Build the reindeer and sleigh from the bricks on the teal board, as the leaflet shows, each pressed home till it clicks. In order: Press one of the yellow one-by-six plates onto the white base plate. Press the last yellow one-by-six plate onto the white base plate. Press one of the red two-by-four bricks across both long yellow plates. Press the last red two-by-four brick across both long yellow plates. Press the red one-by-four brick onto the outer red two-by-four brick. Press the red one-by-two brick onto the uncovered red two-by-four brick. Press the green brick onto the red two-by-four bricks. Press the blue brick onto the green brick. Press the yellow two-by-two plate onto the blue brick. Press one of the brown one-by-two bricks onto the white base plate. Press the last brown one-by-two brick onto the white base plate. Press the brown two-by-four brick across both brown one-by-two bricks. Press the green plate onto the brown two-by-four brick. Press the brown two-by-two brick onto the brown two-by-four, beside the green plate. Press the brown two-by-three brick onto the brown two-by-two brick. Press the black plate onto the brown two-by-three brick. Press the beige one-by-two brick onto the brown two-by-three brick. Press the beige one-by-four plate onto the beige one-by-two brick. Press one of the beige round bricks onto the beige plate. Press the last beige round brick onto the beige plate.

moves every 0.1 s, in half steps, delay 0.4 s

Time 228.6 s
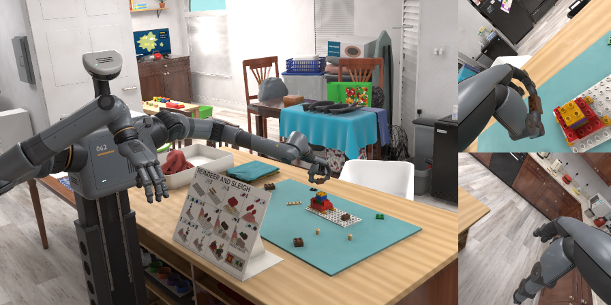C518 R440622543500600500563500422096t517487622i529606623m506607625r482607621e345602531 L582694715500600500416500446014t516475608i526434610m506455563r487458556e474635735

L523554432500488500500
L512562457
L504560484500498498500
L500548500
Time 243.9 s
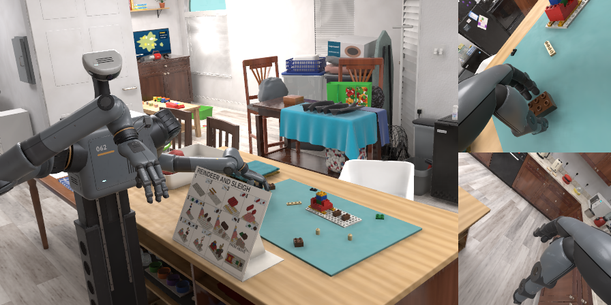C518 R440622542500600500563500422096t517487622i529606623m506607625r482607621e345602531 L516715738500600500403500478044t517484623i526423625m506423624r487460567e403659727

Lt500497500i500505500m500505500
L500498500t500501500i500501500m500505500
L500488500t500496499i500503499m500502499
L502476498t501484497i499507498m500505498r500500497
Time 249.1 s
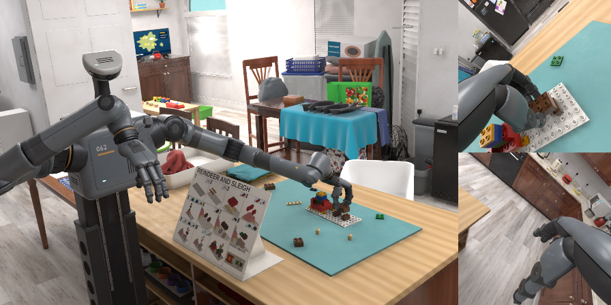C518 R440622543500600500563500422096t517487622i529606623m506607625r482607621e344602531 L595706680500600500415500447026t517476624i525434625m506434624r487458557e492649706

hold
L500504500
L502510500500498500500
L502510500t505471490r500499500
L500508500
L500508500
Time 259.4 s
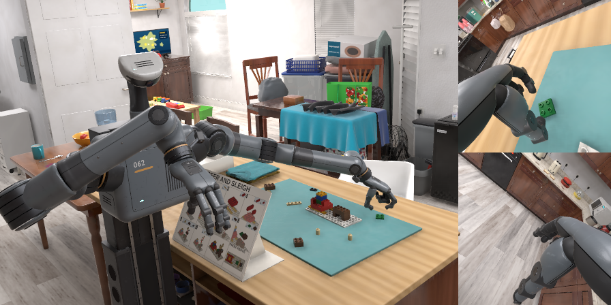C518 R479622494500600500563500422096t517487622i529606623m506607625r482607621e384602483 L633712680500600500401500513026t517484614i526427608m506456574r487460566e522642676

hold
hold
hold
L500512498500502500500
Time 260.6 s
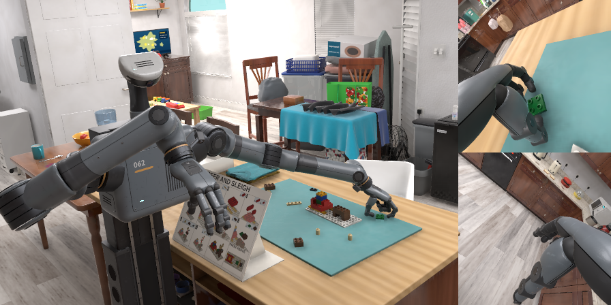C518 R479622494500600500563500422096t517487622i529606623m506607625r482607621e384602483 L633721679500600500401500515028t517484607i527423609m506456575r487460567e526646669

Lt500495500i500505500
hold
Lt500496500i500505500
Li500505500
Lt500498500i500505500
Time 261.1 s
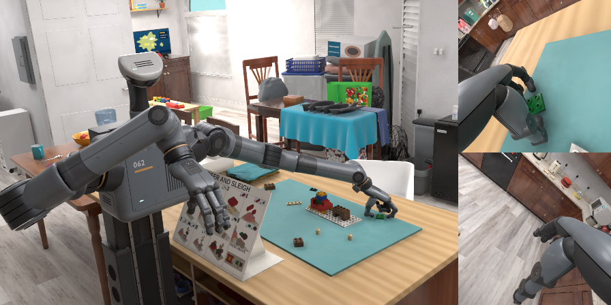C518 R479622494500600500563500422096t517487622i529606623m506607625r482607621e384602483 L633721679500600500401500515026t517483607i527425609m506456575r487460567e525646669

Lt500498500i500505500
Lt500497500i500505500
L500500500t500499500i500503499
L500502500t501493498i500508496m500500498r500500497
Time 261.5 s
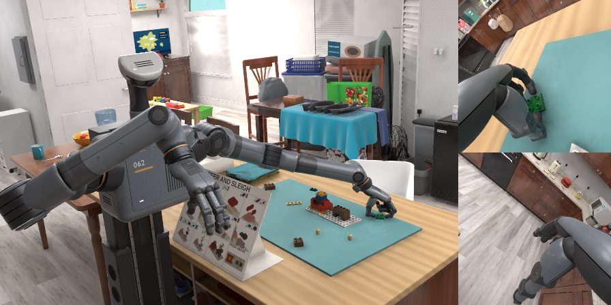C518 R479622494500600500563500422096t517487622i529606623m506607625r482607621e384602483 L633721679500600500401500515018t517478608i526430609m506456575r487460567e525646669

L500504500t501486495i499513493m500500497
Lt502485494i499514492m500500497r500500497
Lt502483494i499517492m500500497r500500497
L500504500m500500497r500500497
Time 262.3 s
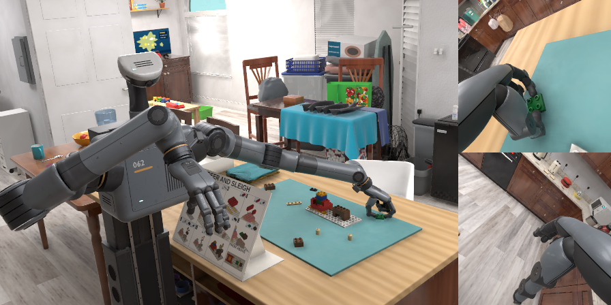C518 R479622494500600500563500422096t517487622i529606623m506607625r482607621e384602483 L633721679500600500401500514014t517476608i526434609m506456570r487460562e526646669

L500492500
L500476498m500500497
L501456490500490500500m500499498r500499499
L500442480500478500500
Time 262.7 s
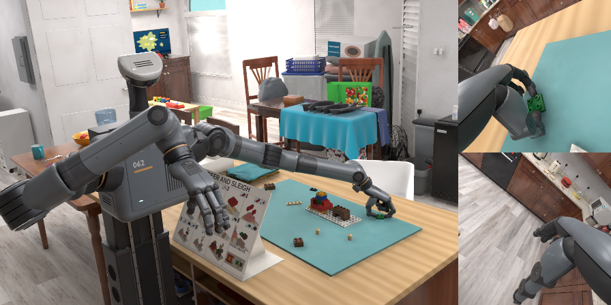C518 R479622494500600500563500422096t517487622i529606623m506607625r482607621e384602483 L633721679500600500401500514014t517476608i526434609m506456567r487460559e526646669

L499434468500472500500
L500436460500470500500
L500438456498468500500
L502440456498468500500
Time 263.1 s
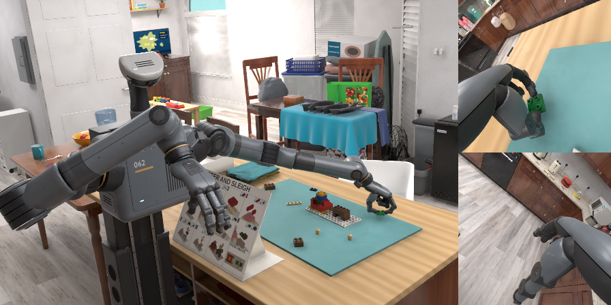C518 R479622494500600500563500422096t517487622i529606623m506607625r482607621e384602483 L633712677500600500400500506014t516475608i526434610m506455564r487458557e522643675

L500450462500472500500
L499460466500476500500
L499476472500480500500
L500490480500488500500
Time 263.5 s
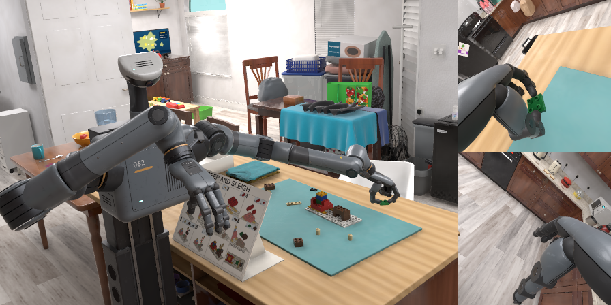C518 R479622494500600500563500422096t517487622i529606623m506607625r482607621e384602483 L633698667500600500402500483014t516475608i526434610m506455564r487458557e520640679

L501498490500494500500
hold
hold
hold
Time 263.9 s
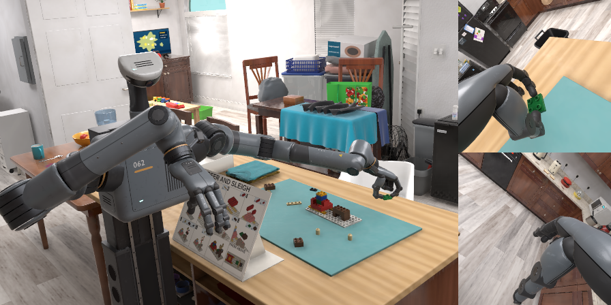C518 R479622494500600500563500422096t517487622i529606623m506607625r482607621e384602483 L633692661500600500405500468014t516475608i526434610m506455564r487458557e521640678

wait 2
B497500500
B487500500
B474500500
B461500501
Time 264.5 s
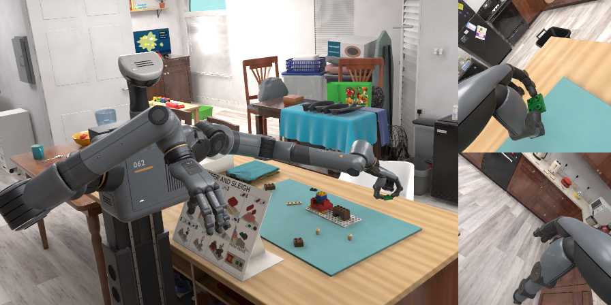C518 R479622494500600500563500422096t517487622i529606623m506607625r482607621e384602483 L633692661500600500406500467014t516475608i526434610m506455564r487458557e522640678

B451500501
B444500501
B440500501
B441500501
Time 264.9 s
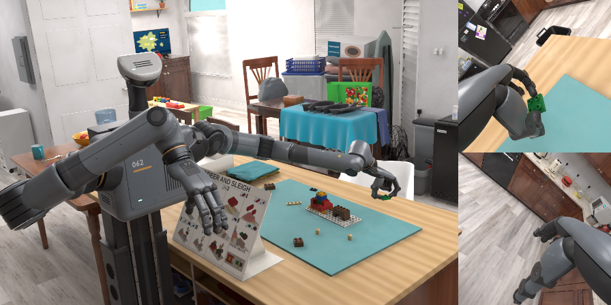C518 R475623499500600501563501422096t517487622i529606623m506607625r482607621e377602491 L629693666500600500405500467014t516475608i526434610m506455564r487458557e515640686

B444500501
Lt504483493r500499500 B450500501
B459500500
B471500500
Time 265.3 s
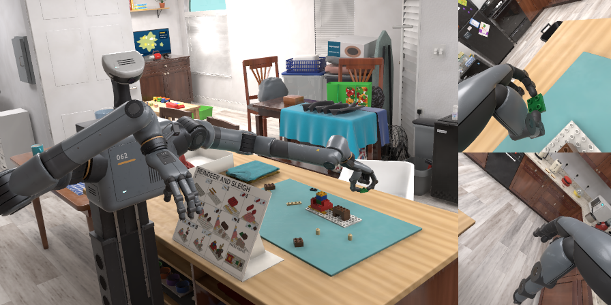C518 R460622517500600500563500422096t517487622i529606623m506607625r482607621e366602506 L614692684500600500406500467014t516475608i526434610m506455564r487458557e503640701

B485500500
hold
hold
hold
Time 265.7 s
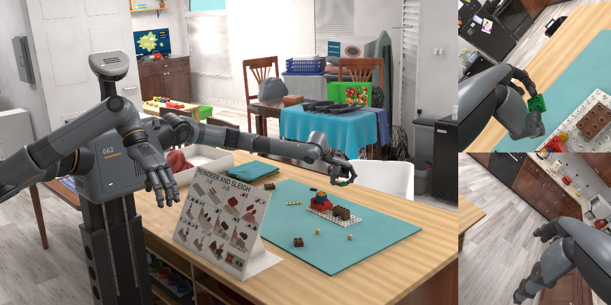C518 R445621536500600500563500422096t517487622i529606623m506607625r482607621e350602525 L598692704501600499406500467014t517476608i526434610m506455564r486457557e487640720

hold
hold
hold
hold
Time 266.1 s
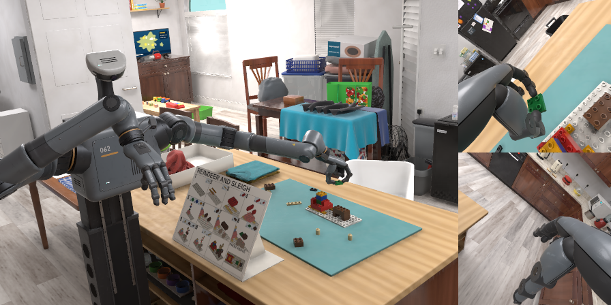C518 R445622537500600501563500423096t517487622i529606623m506607625r482607621e349602526 L598693704500600500406500467014t517476608i526434610m506455564r486457557e486640721

hold
hold
hold
L497494492500494500500
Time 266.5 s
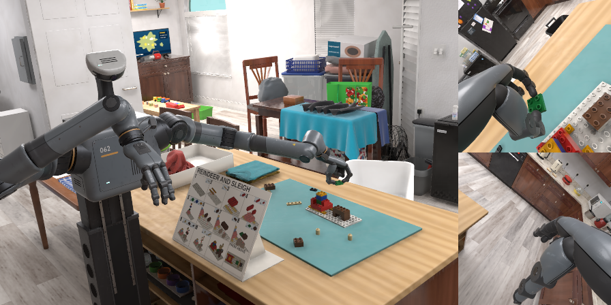C518 R444622538500600500563500423096t517487622i529606623m506607625r482607621e349602526 L597692705500600500406500467014t517476608i526434610m506455564r486457557e486640721

L494492479500488500500
L490506463502482500500
L487524448502474500500
L486536440500470500500
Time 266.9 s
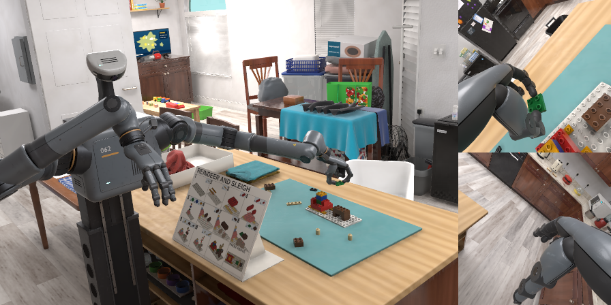C518 R445622537500600501563500422096t517487622i529606623m506607625r482607621e349602526 L598693705500600500406500467014t517476608i526434610m506455564r486457557e486640721

L486540440500470500500
L485542450500472502500
L490540463500476500500
L494534479500486500500
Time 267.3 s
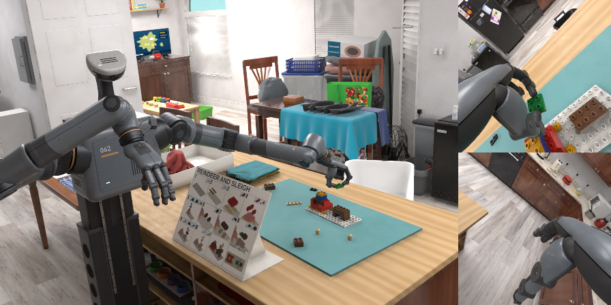C518 R444622537500600500563500422096t517487622i529606623m506607625r482607621e349602526 L595695696500600500413500451014t517476608i526434610m506455564r486457557e488645716

L497524490500494500500
L498512498
hold
hold
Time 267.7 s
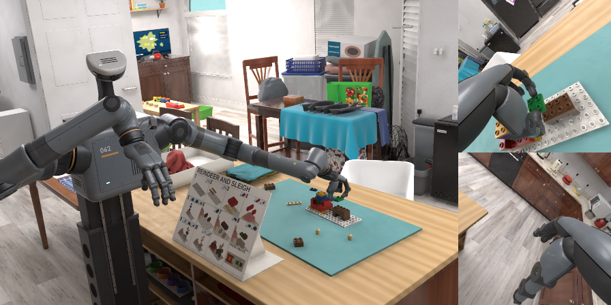C518 R444622537500600500563500422096t517487622i529606623m506607625r482607621e349602526 L593703686500600500423500436014t517476609i526434610m506455564r486457557e491650709

hold
L500504500497498506500
L502506500495496510500
L502506500497496508500
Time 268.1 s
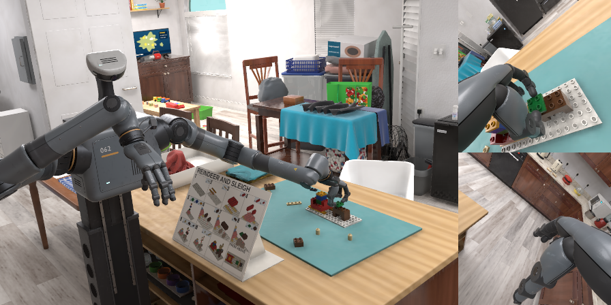C518 R444622537500600500563500422096t517487622i529606623m506607625r482607621e349602526 L592706685500600500425500434014t517476609i526434610m506455564r486457557e491651707

hold
hold
hold
hold
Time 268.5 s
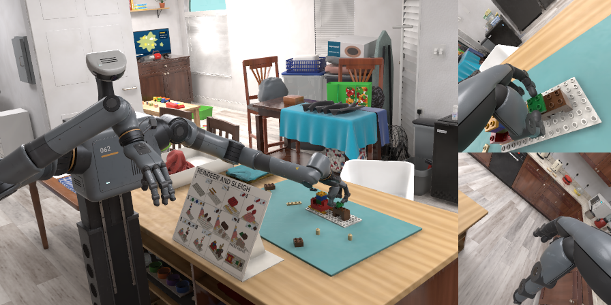C518 R444622537500600500563500422096t517487622i529606623m506607625r482607621e349602526 L593707685496600498426496433014t517476609i526434610m506455564r486457557e492651706

L500502500500502500500
hold
L500504502t504482492
L500506502
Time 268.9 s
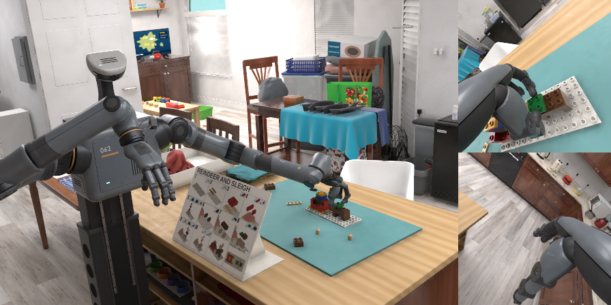C518 R444622537500600500563500422096t517487622i529606623m506607625r482607621e349602526 L593708685495600498427495432014t517476609i526434610m506455564r486457557e492651705

L498510500
L498512500
L500518500
L500522500
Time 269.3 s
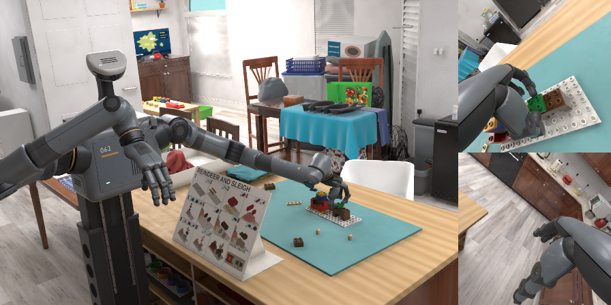C518 R445622537500600500563500422096t517487622i529606623m506607625r482607621e349602526 L593708685495600498426495433014t517476608i526434610m506455564r486457557e492651705

L500524500
L500526500
hold
Lt502483493
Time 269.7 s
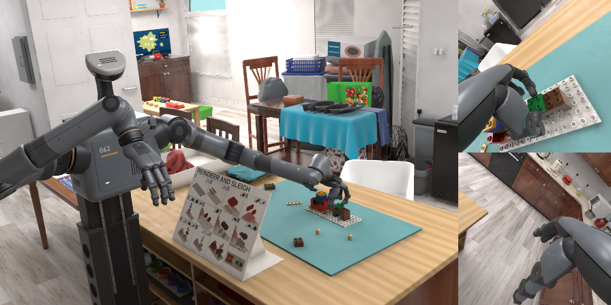C518 R444622537500600500563500423096t517487622i529606623m506607625r482607621e349602526 L593709685496600498426495433014t517475608i526434610m506455564r486457557e492652705

L500520500
L500512502
L500508502
L500504500
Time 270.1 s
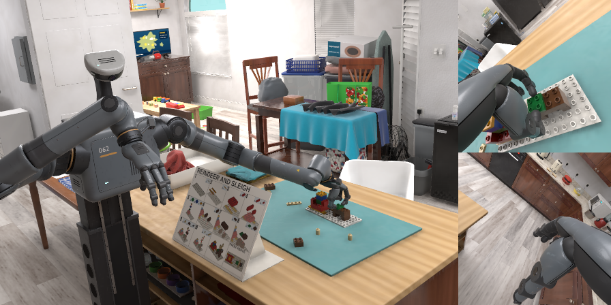C518 R443622537501600500563500423096t517487622i529606623m506607625r482607621e349602526 L593709685496600498426496433014t517475608i526434609m506455564r486457557e492652704

Le502494504
L500504500
hold
hold
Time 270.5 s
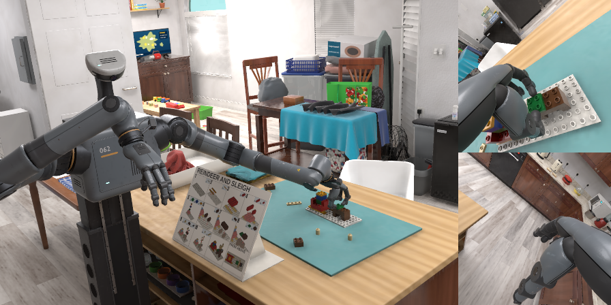C518 R444622537500600500563500422096t517487622i529606623m506607625r482607621e349602526 L593709685495600498426495433014t517475608i526434609m506455564r486457557e492652705

L500502500t501491497i499509496
L500500500t501500500i500501500
Lt500501500i500499500
L500498500500502500500t500502500i500498500
L496484498502508496500t500503500i500497500
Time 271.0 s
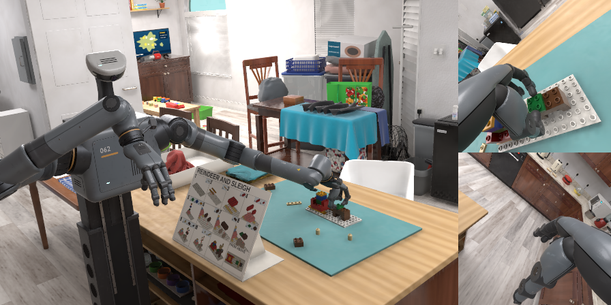C518 R444622537500600500563500422096t517487622i529606623m506607625r482607621e349602526 L593709685495600498426495433014t517475608i526434609m506455564r486457557e492651705

L493470493503516492500t500503500i500497500
L487466487501524494500t500503500i500496500m500501503r500501503
L480468480500532496500m500501507r500501505
L476474476500536498500m500501507r500501505
L476482474500534500500t501500500m500500506r500501505
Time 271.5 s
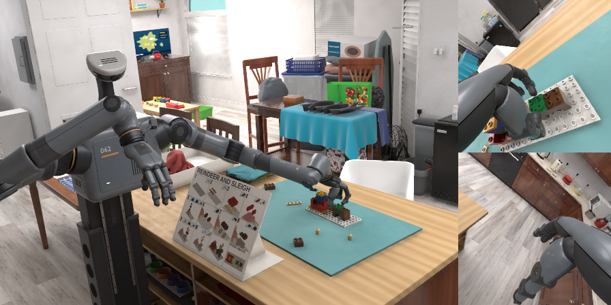C518 R445622537500600501563500422096t517487622i529606623m506607625r482607621e349602526 L592706684498600500422498437019t517478608i526431610m506455564r486457557e491650709

L486490483500520500500i500500499m500500504r500501505
Lm500500503r500501504
hold
hold
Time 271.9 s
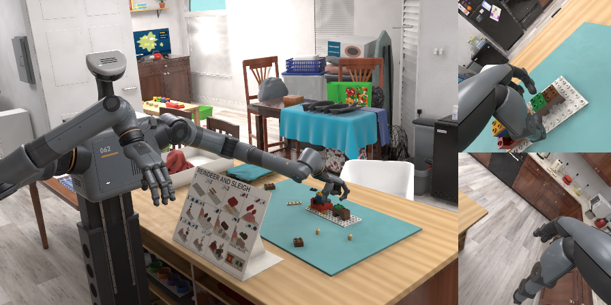C518 R444622537500600500563500422096t517487622i529606623m506607625r482607621e349602526 L587700679500600500409500459021t517480608i526428610m506456571r487459563e486647716

Li500499502m500500501
L500500502500502500500t500505507i500492510m500499512
Lt499516514i502479515m500485534
L500498500500500500500t499527513i502473512m500462545
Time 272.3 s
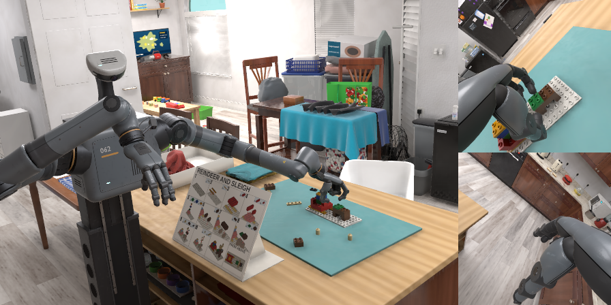C518 R445622537500600500563500423096t517487622i529606623m506607625r482607621e349602526 L587700678500600500408500462021t517480608i526428609m506457574r487460566e486647717

Lt500525506i502480504m500443534
Lm500458515
Li500496498m500476501
Lt500504499m500489499
hold
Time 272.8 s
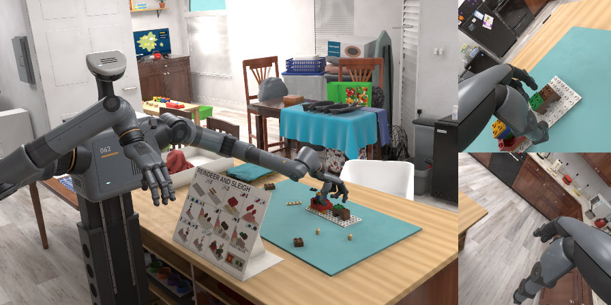C518 R444622537500600500563500422096t517487622i529606623m506607625r482607621e349602526 L587700679500600500407500462069t516502623i528401625m506432618r487460567e486647717

Lm500496500
L496498498500504500500t500490502i500502500m500505500
L489490489500514500500t500483502i499507500m500512500
L484484482500526500500t500483501i499509499m500512500
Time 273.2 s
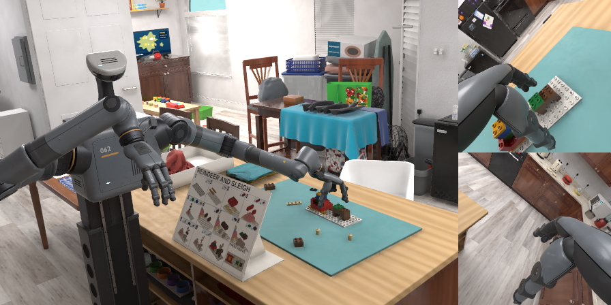C518 R444622537500600500563500422096t517487622i529606623m506607625r482607621e349602526 L587700679500600500407500462096t517512622i529399625m506395624r487460567e486647717

L476486476498534500500t500488500m500512500e488480525
L473492471498536500500t500489500i499507499m500512500
L473496469500536500500t500491500i499511500m500512500
L473498469500536500500t500497500i499508500
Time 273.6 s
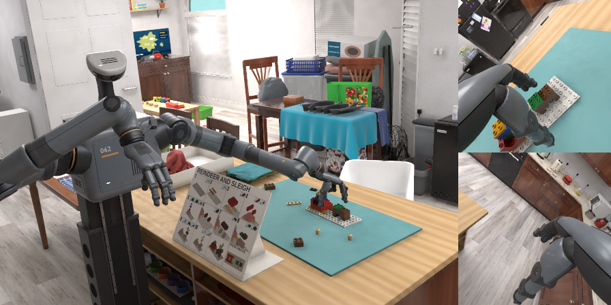C518 R445622537500600500563500422096t517487622i529606623m506607625r482607621e349602526 L585699677500600500405500469080t517500624i528405626m506402624r487460567e484646720

L471500469500536502500t501490499i500503500m500502500r500500499
L471502471500536502500t500499500i500502500m500502500r500500501
L471502471500538500500t500498500i500503500m500503500r500500501
L473502469498538500500t500490499i499509500m500508499r500500498
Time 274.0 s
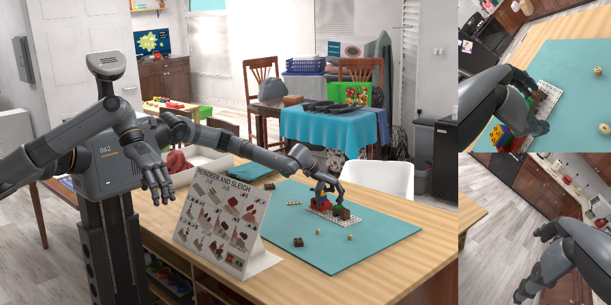C518 R444622537500600500563500422096t517487622i529606623m506607625r482607621e349602526 L579697670500600500400500497054t517487624i527417625m506417624r487460567e481642724

L473502469498536500500t499500500i500503500m500503500r500500499
L473502469500536500500t500503500
L473504469500536500500r500500501
L471506469500536502500r500500501e508474505
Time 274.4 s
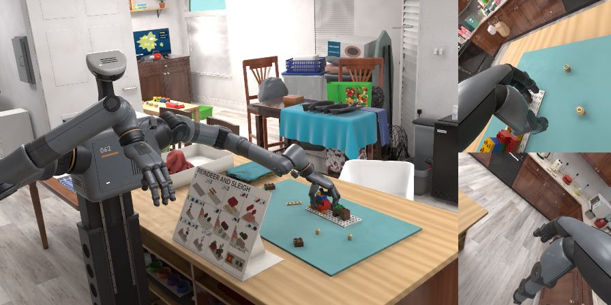C518 R444622537500600500563500422096t517487622i529606623m506607625r482607621e349602526 L574697665500600501402500522048t517484623i527419625m506420624r487460567e479640727

L471506471500536502500e510468505
L473506471498536500500e510476501
L473506469498538500500e510480499
L473506469500538502500
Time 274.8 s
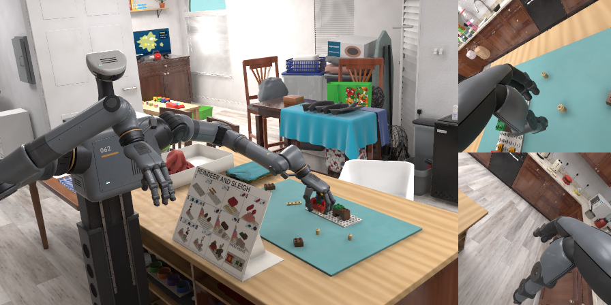C518 R444622537500600500563500422096t517487622i529606623m506607625r482607621e349602526 L568698658501600500412500548044t517483623i526423625m506423624r487460566e479637729

L473508469500536502500
L473508469500536500500
L473508471500536500500
L471510471500536500500
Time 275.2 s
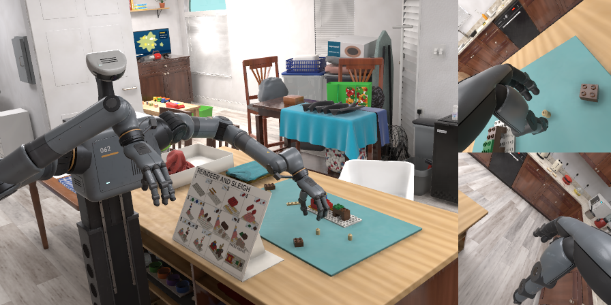C518 R444622537500600500563500422096t517487622i529606623m506607625r482607621e349602526 L561700651501600500429500571045t517484623i526422625m506423624r487460567e481631729

L473510469500536500500
L473512469500538502500
L473514471500538502500
L474518473500534500500
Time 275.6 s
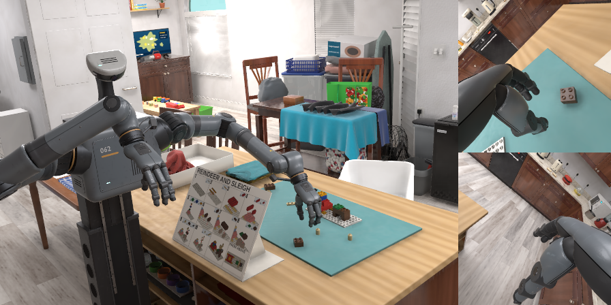C518 R444622537500600500563500422096t517487622i529606623m506607625r482607621e349602526 L554702643500600500455500589045t517484623i526422625m506423624r487460567e485628726

L482520480500528500500
L487518487500522502500
L493510493
hold
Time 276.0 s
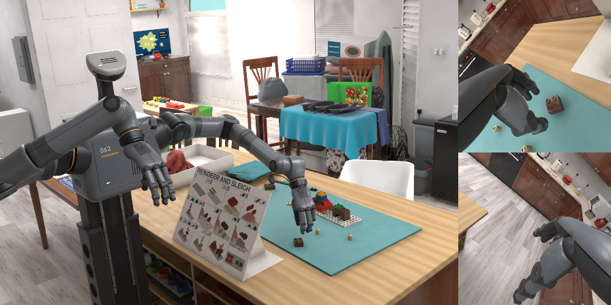C518 R444622537500600500563500422096t517487622i529606623m506607625r482607621e349602526 L549704637500600500479500598045t517484623i526422625m506423624r487460567e488630724

L500500500498500500500
hold
L500500500500500500500
L500504500
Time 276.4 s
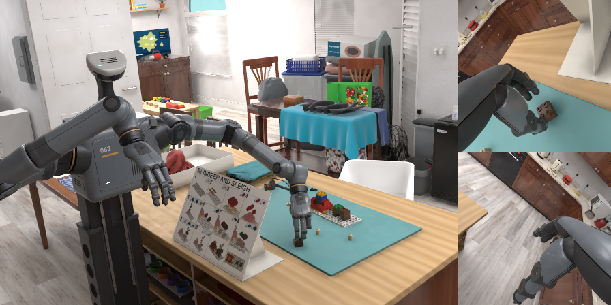C518 R445622537500600500563500422096t517487622i529606623m506607625r482607621e349602526 L546708634500600500495500600045t517484623i526422625m506423624r487460567e489634720

L500518502502502500500
L498532502
L498532500500502500500
L500526500
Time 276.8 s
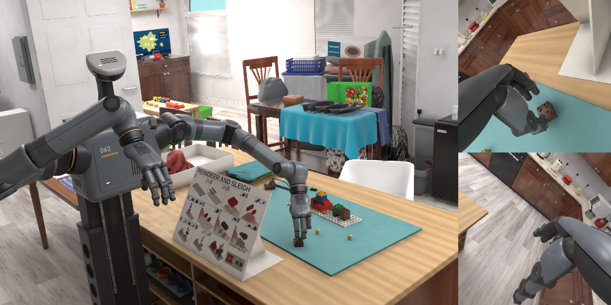C518 R444622537500600500563500422096t517487622i529606623m506607625r482607621e349602526 L546708634500600500495500600045t517484623i526422625m506423624r487460567e489634720

hold
hold
L498500500
hold
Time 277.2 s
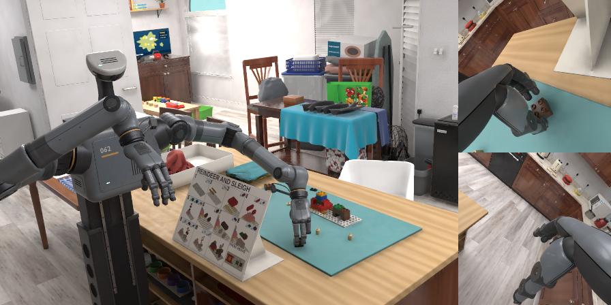C518 R444622537500600500563500422096t517487622i529606623m506607625r482607621e349602526 L546713634499600500497500600045t517484623i526422625m506423624r487460567e489637719

hold
Lt500499500i500501500m500501500
Lt500495500i500505500m500505500
L500498502
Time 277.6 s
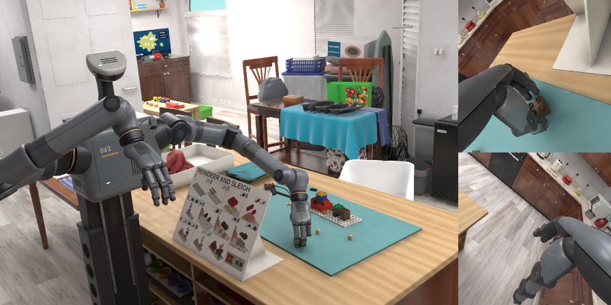C518 R444622537500600500563500422096t517487622i529606623m506607625r482607621e349602526 L546715634500600500497500600045t517484623i526422625m506423624r487460567e489638719

Lt500496500i500505500m500505500
Lt500496500i500505500m500505500
Li500505500m500505500
Lt500497500i500505500m500505500
L500498500500498500500t500499500i500505500m500505500
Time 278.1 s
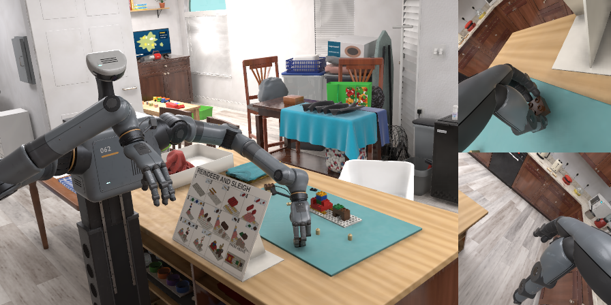C518 R444622537500600500563500422096t517487622i529606623m506607625r482607621e349602526 L546715634500600500497500600037t517480623i526427625m506427624r487460567e489638719

L504488502500494500500t500496499i500502499m500502499
L508476505500488498500t501484496i500506498m500506497r500500498
L517472514500476498500t502473493i499511497m500510496r500500497
L526476523500466500500t503472491i499513496m500512495r500500497
